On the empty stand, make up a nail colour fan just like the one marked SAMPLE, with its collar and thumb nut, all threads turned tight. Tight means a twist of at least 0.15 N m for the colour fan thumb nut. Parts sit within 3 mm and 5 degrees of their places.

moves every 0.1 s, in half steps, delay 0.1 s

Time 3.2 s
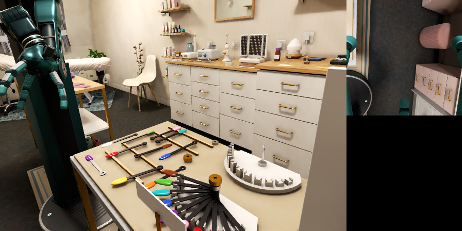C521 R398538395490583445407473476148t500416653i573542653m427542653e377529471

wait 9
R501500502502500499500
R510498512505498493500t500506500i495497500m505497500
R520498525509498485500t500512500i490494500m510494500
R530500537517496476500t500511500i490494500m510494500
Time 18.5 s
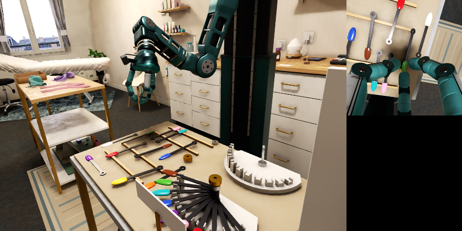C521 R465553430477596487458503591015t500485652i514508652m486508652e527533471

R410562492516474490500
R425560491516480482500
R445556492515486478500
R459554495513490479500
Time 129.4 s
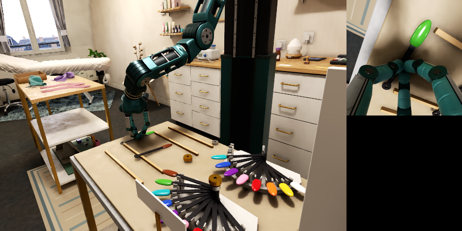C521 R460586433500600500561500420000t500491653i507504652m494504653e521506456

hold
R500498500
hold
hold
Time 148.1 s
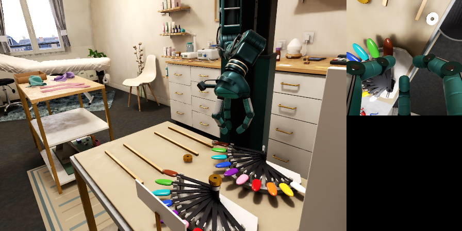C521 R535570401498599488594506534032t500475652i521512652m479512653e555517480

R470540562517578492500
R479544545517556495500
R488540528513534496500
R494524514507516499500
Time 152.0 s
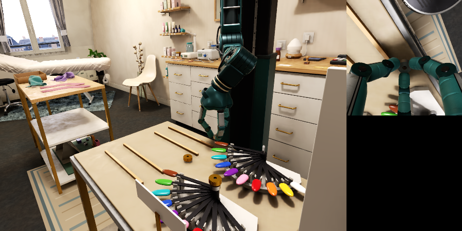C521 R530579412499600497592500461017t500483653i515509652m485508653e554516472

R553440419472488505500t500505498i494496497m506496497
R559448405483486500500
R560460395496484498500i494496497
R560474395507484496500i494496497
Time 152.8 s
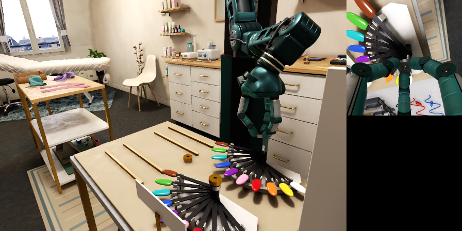C521 R553563373500600495598499480017t500484652i515509652m485508653e561504436

R507522487506498500500
hold
hold
hold
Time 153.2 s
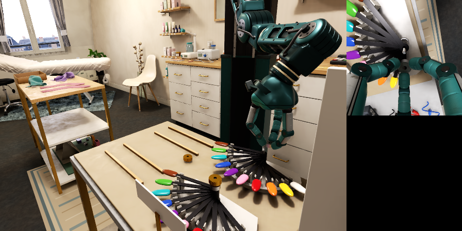C521 R554567370500600500598500481017t500484652i515509652m485508653e562501432

R496500510
R491500520
R491504522
R493506515
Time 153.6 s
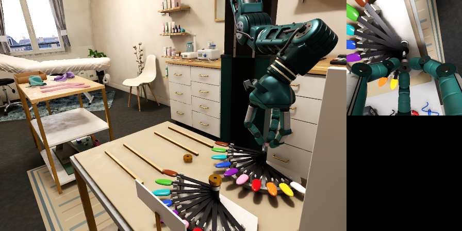C521 R554567373500600500598500481017t500484652i515509652m485508653e561503435

R497506508
R499506501
R500506500
hold
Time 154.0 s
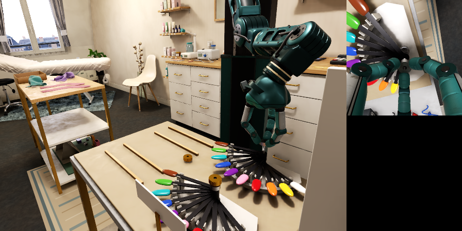C521 R553568375500600500598500481017t500484652i515509652m485508653e561504437

hold
Ri494495497
hold
hold
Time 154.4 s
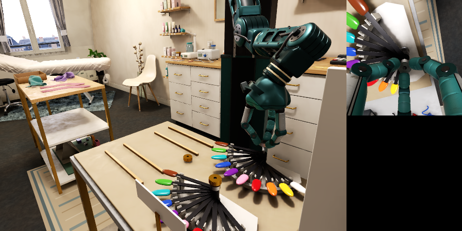C521 R553568375500600500598500481017t500484652i515509652m485508653e561504437

R500502500501500501500i494495497
R500504500i494495497
R500506500i494495497
R500510500t500505497i494495497
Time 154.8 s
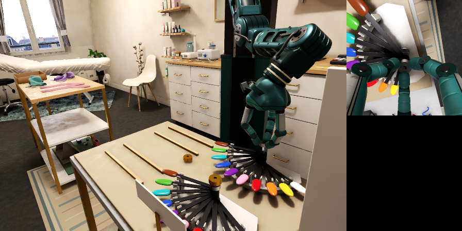C521 R553569375500600500598500481017t500484652i515509652m485508653e561504436

R500510500i494495497
R500508500i494495497
R500510500t500505498i494495497
R500510500i494495497
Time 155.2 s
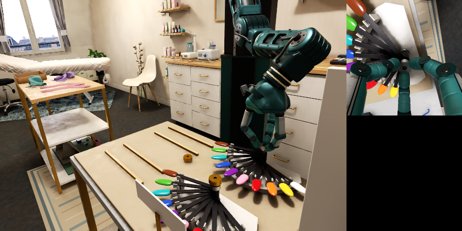C521 R553571375500600500598500481017t500484652i515509652m485508653e561504436

R500508500i494495497
R500508500i494495497
R500508500i494495497
R500506500i494495497
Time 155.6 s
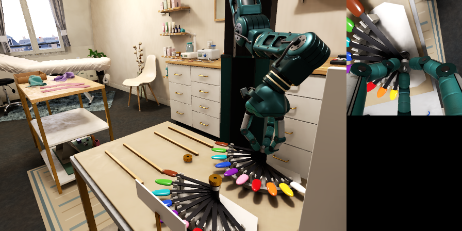C521 R553573375500600500598500481017t500484652i515509652m485508653e561504436

Ri494495497
Ri494495497
Ri494495497
Rt500504499i495496498m505497498
Rt500501499i498499499m502499499
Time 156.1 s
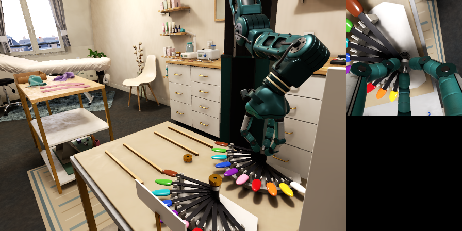C521 R553574375500600500598500481017t500484652i515509652m485508653e561504436

R500498500t500499500i501500500m499500500
Rt500499500i501501500m499501500
Rt500498500i502501500m498501500
Rt500497500i502501500m498501500
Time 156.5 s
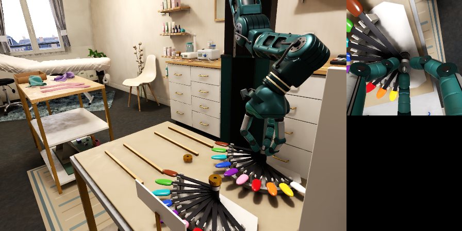C521 R553574375500600500598500481020t500483652i516509653m484509653e561504436

Rt500494500i505503500m495503500
Rt500493500i505503500m494504500
hold
Rt500497500
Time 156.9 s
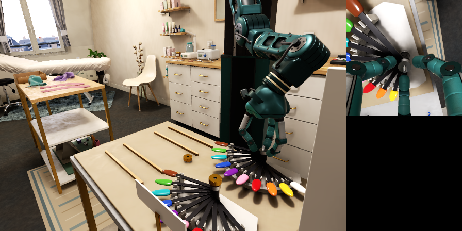C521 R553574375500600500598500481032t500476652i521512653m479512653e561504436

Ri501501500
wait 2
R500498500
R500494500
R500480500
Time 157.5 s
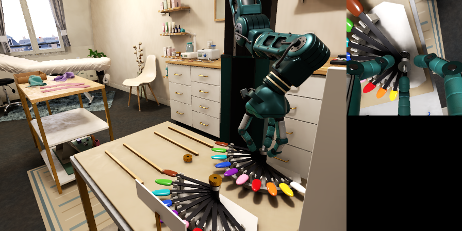C521 R553573375500600500598500481036t500474652i522513653m477513653e561504436

R499468501499498499500
R486468505494494500500
R467476512487490501500
R441486523474480505500
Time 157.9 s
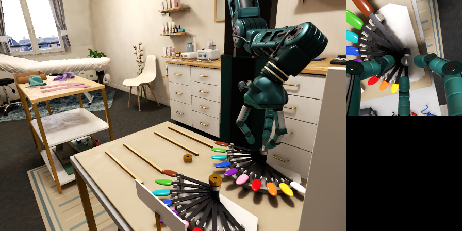C521 R549567376500600495599500485036t500474652i522513653m477513653e559507442

R417494532466470511500
R400500537473464515500
R393508536490462515500
R392520534505462514500
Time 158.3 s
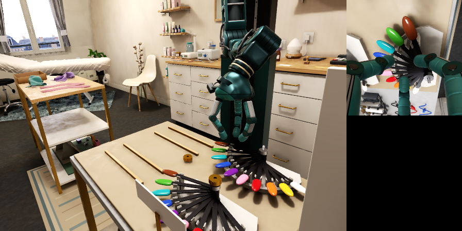C521 R529566383495597478599508511036t500474652i522513653m477513653e553515463

R393528530517462512500
R403538526528466501500
R417542521534472492500
R444542514524480493500
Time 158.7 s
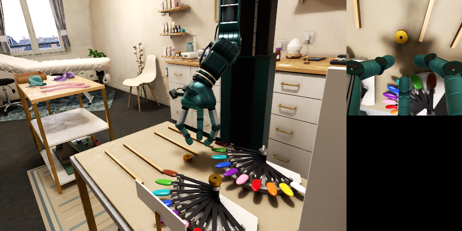C521 R510573389497600492594505535036t500474652i522513653m477513653e550515464

R470536509511490497500
R490522507503496500500
hold
hold
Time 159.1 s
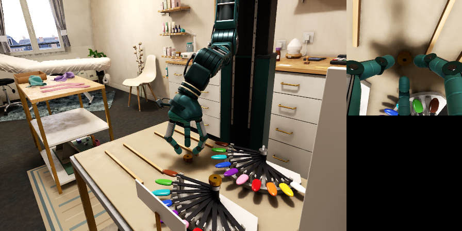C521 R504579391500600500591500542036t500474652i522513653m477513653e545513459

hold
R499512499
R499522499
R499526499
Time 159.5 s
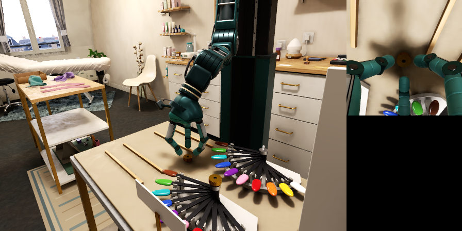C521 R504581391500600500591500542036t500474652i522513653m477513653e545513459

R500526500
R500520500
R500514500
hold
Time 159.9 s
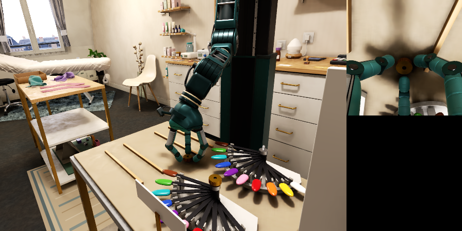C521 R504586391500600500591500542036t500474652i522513653m477513653e545513457

R500502500
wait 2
Rt500505500i495497500m505497500
hold
Rm505497500
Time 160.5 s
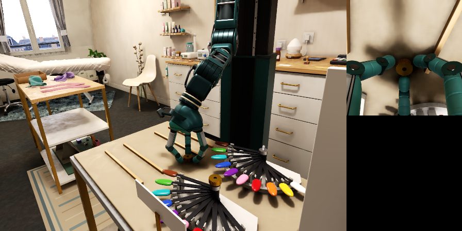C521 R504587391500600500591500542029t500478652i519511653m480511653e545513457

Rt500505500i495497499m505497499
Ri495497500m505497500
Rt500505500i498499500m505497500
Rt500502499i497498498m504498498
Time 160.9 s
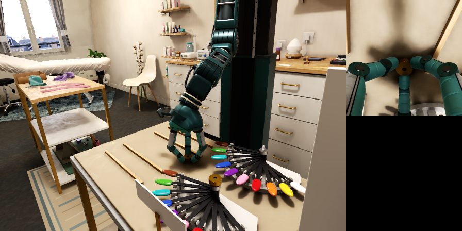C521 R504586391500600500591500542022t500481653i517510653m483510653e545513457

Rt500505497i492496495m508496495
R500496500t500504497i493496496m506496496
R500484500t500503498i495497497m505497497
R500482500i496497498
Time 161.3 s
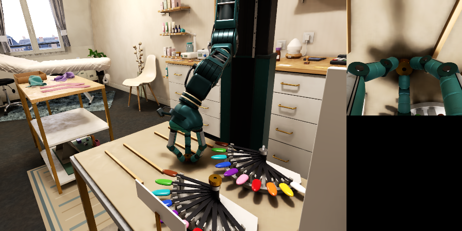C521 R504586391500600500591500542021t500481652i516509652m484509652e545513457

R500490500
hold
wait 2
R500494500e500492500
R501486501e500486500
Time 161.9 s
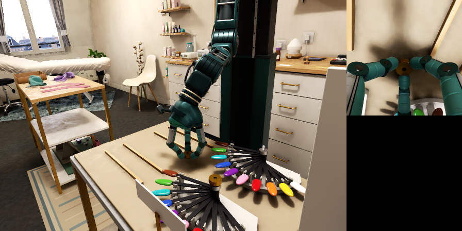C521 R504584391500600500591500542021t500481652i516509652m484509652e545513458

R501486501e500486500
hold
hold
hold
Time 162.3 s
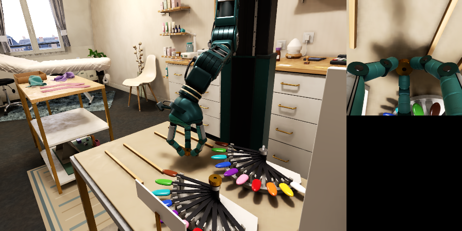C521 R504581391500600500591500542021t500481652i516509652m484509652e545511458

hold
R511476497496494501500
R527454494490488504500
R555444489477474511500
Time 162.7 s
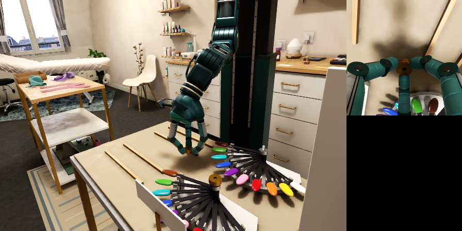C521 R506578390499600498590502544021t500481652i516509652m484509652e546511459

R581442483467460518500t500504499i495496498
R601446478471452516500i494496497m506497497
R612454473483446511500t500505498i493496497m507496497
R618466467494442506500
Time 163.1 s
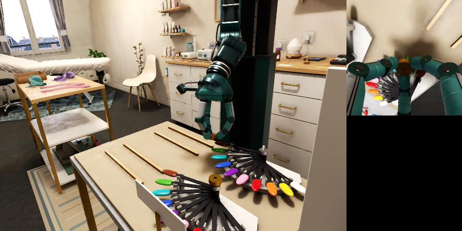C521 R524566386492597477571522567021t500481652i516509652m484509652e553514474

R617476463507442502500
R611490463527444499500
R601502467540450498500
R574516476534462498500
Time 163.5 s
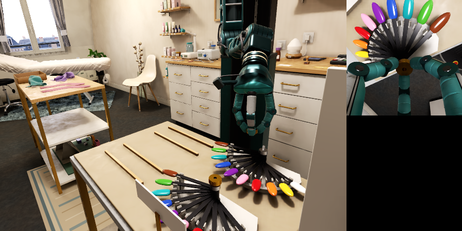C521 R549562379498599486536513592021t500481652i516509652m484509652e555514471

R544526485521478499500
R520520495510490499500
hold
hold
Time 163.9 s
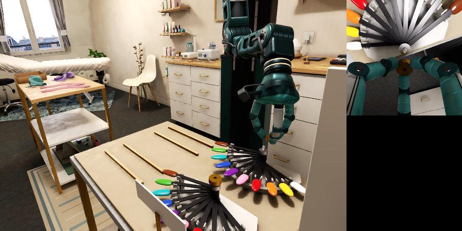C521 R558566376500600501522500597021t500481652i516509652m484509652e556512459

R500500500499500499500
hold
R499500499
R489500497
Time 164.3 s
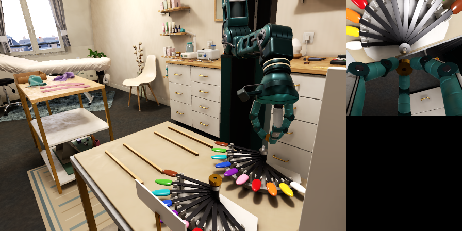C521 R558566376500600500522500597021t500481652i516509652m484509652e556512459

R478500494
R478502494
R483504497
R492506497
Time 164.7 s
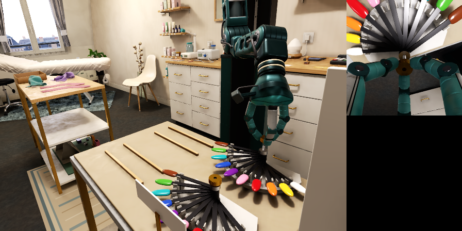C521 R554567375500600500522500597021t500481652i516509652m484509652e555511458

R499506499
R500504500
hold
hold
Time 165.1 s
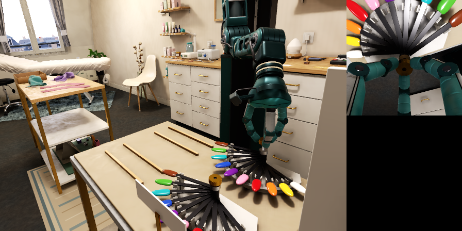C521 R553568375500600500522500597021t500481652i516509652m484509652e555511458

R500500500
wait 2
R501502501
R501504501
R499506501
R500508500
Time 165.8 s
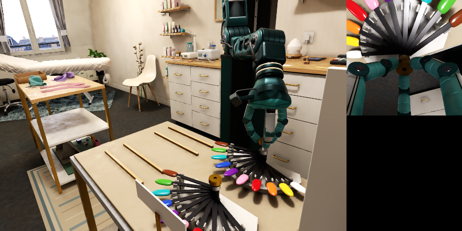C521 R553569375500600500522500597021t500481652i516509652m484509652e555511458

R500508500
R500506500
R500506500
hold
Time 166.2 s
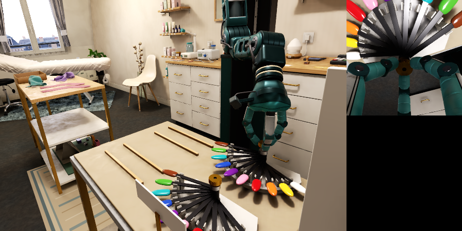C521 R553570375500600500522500597021t500481652i516509652m484509652e555511458

hold
hold
R499500501500540500500t500507497i490493495m511494495
R500500500500582500500t500509496i489492494m512493494
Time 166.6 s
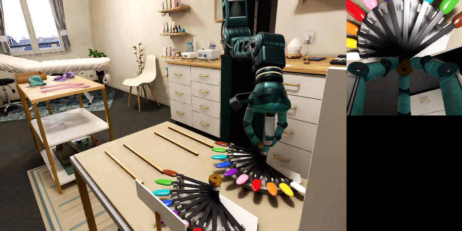C521 R553571375500600500526500597021t500481652i516509652m484509652e555511458

R500500500501602501500i489492494
R500500500501608501500i489492494
R500500500500610500500i490493494
R500500500500612500500i490492494
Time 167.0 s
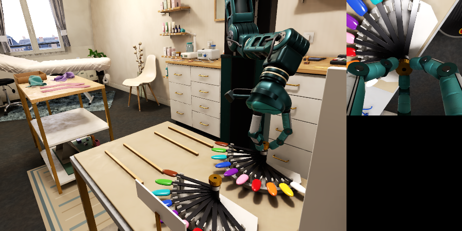C521 R553571375500600500586500551020t500481652i516509652m484509652e558509451

R500500500501612501500i489492494
R500500500501612501500i490492495
R500500500500612500500i490492495
R500500500501610499500i490492495
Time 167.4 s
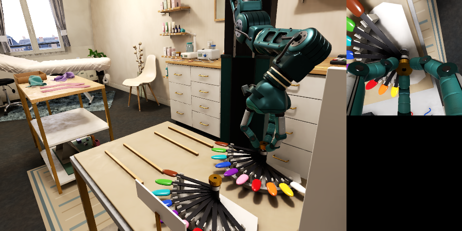C521 R553571375500600499591500458020t500481652i516509652m484509652e561499432

R500500500501610499500i490492495
R500500500500612500500i490492494
R500500500500612500500i490492494
R500500500501610499500i490492494
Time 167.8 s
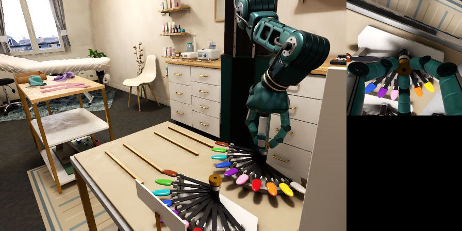C521 R553571375499600500529500404020t500481652i515509652m484509652e556488419

R500500500501610499500i490492495
R500500500499612499500i490492495
R500500500499612499500i490492495
R500500500499612499500i490492494
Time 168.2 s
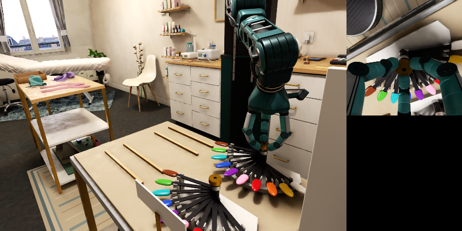C521 R553571375499600500457500410020t500481652i516509652m484509652e551488419

R500500500499612499500i490492494
R500500500499610499500i490492494
R500500500500610500500i490492494
R500500500500612500500i490492494
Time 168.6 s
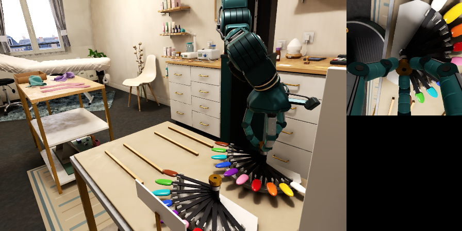C521 R553571375499600501402499483020t500481652i516509652m484509652e547501436

R500502500499612499500i490492494
R500500500499612499500i490492494
R500500500500612500500i490492494
R500502500499610501500i490492494
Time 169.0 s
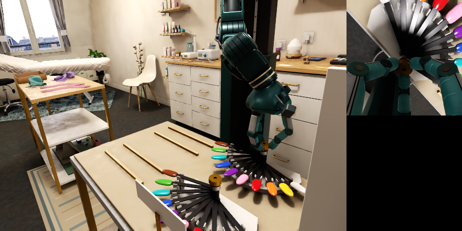C521 R553571375500600501423500563020t500481652i515509652m484509652e550509451

R500502500499606501500i490492495
R500500500499602501500i490492495
R500500500499578501500i490492495
R500500500499540499500i490492494
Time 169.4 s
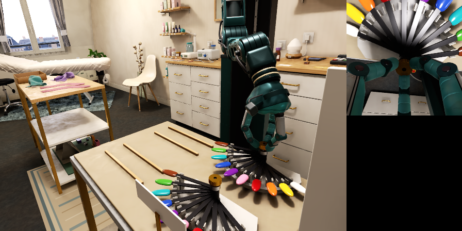C521 R553571375500600500478500598020t500481652i516509652m484509652e553511457

R500500500500512500500i490492494
Ri490492494
Ri490492494m512493493
R500500500500498500500t500505498i494495497m507496497
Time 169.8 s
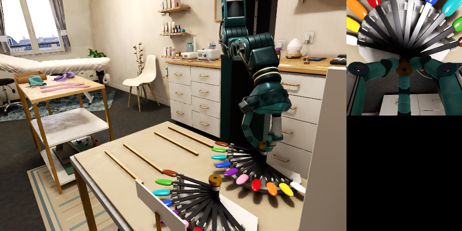C521 R553571375500600500489500599020t500482652i516509652m484509652e554511458

R499500499500496500500t500501500i499500500m501500500
R499500499500494500500t500499500i501500500m499500500
R500500500500494500500t500498500i501501500m499501500
R500502500500478500500t500498500i502501500m499501500
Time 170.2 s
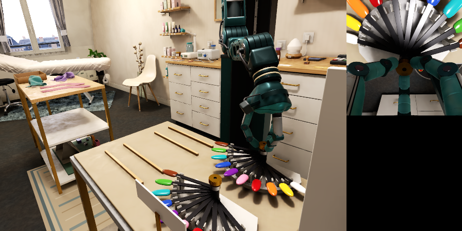C521 R553571375500600500485500599023t500480652i517510652m483510653e553511458

R499502501500442500500t500498500m499501500
R497500500500412500500
R499500499500396500500
R499500499500390500500
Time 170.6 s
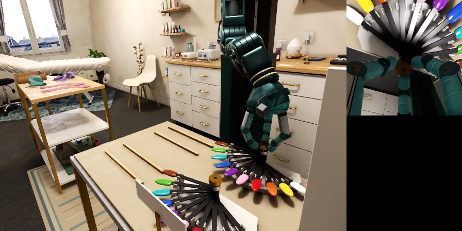C521 R553571375499600500433499574027t500478652i519511653m482511653e551510453

R500500497501388499500m499501500
R500500497501386499500i501501500
R500500500500386500500t500499500
R500498500500388500500m499501500
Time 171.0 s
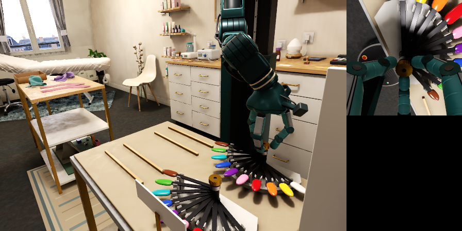C521 R553571375500600499400500508028t500478652i519511653m481511653e548505443

R500498500503388500500
R500500500503388500500
R500500500501388501500
R500498500501388501500
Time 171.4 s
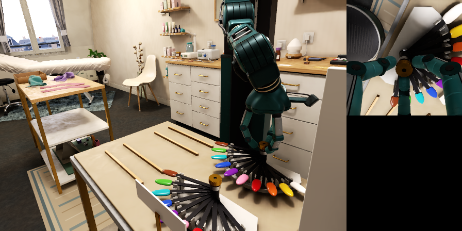C521 R553571375500600499436500423029t500477652i520511653m480512653e548493424

R500498500501388501500
R500500500499388501500
R500500500499388501500
R500500500500388503500
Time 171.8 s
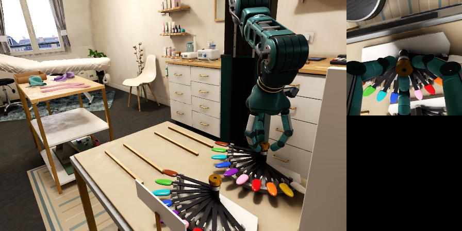C521 R553571375501600499516499401029t500477652i520511653m480512653e555488419

R501500499500388503500
R503500500499386501500
R501500501499386501500
R499500501499388501500
